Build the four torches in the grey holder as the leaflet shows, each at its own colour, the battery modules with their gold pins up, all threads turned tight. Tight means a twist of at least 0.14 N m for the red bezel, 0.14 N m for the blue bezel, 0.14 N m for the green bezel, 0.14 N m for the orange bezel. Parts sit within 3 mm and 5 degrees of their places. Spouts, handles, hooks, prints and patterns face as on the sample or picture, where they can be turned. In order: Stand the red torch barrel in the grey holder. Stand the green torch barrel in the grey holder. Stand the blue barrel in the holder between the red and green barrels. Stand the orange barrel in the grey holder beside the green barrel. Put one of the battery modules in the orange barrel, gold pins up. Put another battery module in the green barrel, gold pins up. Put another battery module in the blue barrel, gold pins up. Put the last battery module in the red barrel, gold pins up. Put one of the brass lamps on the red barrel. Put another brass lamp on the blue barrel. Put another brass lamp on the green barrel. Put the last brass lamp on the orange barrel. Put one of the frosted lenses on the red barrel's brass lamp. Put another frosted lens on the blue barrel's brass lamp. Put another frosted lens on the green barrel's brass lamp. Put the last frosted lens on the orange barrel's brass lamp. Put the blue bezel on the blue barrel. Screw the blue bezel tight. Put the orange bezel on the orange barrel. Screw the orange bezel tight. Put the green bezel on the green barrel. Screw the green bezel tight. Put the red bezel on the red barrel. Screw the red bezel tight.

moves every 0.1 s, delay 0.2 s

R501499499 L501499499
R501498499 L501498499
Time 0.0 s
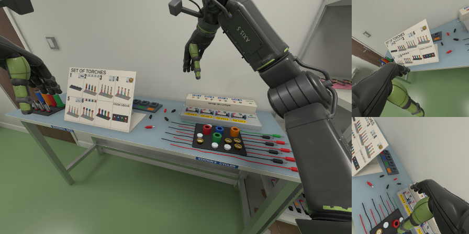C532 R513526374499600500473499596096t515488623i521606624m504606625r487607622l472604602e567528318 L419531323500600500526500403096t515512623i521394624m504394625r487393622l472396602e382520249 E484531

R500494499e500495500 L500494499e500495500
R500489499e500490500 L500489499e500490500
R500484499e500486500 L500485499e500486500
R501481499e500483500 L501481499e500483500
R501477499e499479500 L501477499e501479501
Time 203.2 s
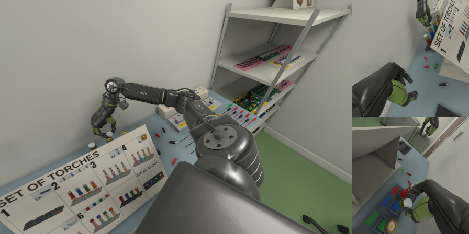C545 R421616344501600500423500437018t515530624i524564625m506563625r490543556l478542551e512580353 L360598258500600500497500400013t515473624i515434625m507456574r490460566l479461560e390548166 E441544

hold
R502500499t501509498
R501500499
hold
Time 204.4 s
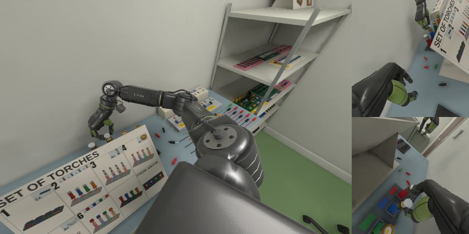C545 R418618343500600500422500437019t515529624i523564625m506563624r490543556l478542551e509582352 L360598258500600500497500400013t515473624i515434625m507456574r490460566l479461560e389548166 E441544

R502507498499500500500t502518495i499490497m500494498
R502508498t502517495
R501507499t502514496i499491497
Rt501512497i499492498m500496499
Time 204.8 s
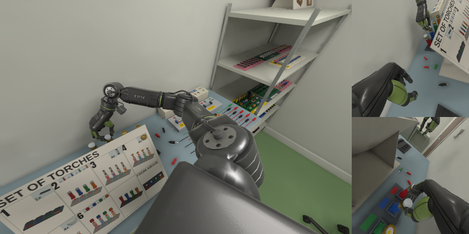C545 R419621343500600499422499437018t515530624i524564625m506563624r490543556l478542551e509582352 L360598258500600500497500400013t515473624i515434625m507456574r490460566l479461560e389548166 E441544

R501501499t501511497m500497499
Rt501509498i498494499m500498500
Rt501508498i498494498m500499500
R501500500t501507498
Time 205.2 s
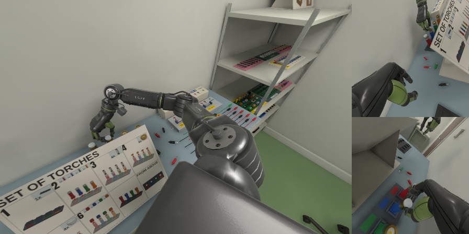C544 R419622343500600499422499437018t516530624i524564625m506562624r490543556l478542551e509583352 L360598258500600500497500400013t515473624i515434625m507456574r490460566l479461560e389548166 E441544

R501495500i499495498
R501491499
R501491499t501511497i499494498m500498499
Rt501512497i499493498m500497499
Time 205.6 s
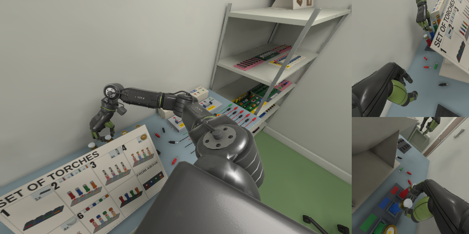C545 R419621343500600499422499437019t516529624i523564625m506563624r490543556l478542551e509583352 L360598258500600500497500400013t515473624i515434625m507456574r490460566l479461560e389548166 E441544

Ri499492498m500496499
Rt501513497
hold
R501503500t501512497
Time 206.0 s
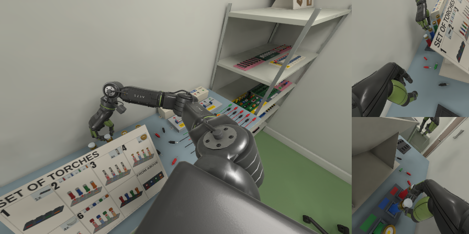C544 R419619343500600499422499437018t516530624i524564625m506563624r490543556l478542551e509582352 L360598258500600500497500400013t515473624i515434625m507456574r490460566l479461560e389548166 E441544

R502506500t500510497i499493498m500497498
R502506499t500508498i499494499m500498499
R501504499t500507498i499495499
R501502499i499494498
